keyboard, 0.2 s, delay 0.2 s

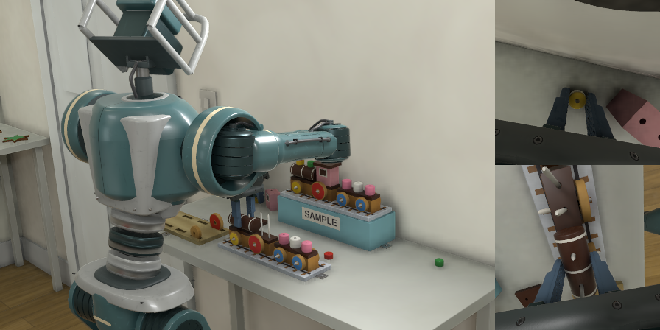R -49 683 1765, -1 100 -2, -74 -2 -67, 37. L -12 747 2116, 16 98 15, 67 0 -74, 23. Base. Camera 762, -2 29 96, 100 6 0

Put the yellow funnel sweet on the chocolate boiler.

R> z15 L> x3
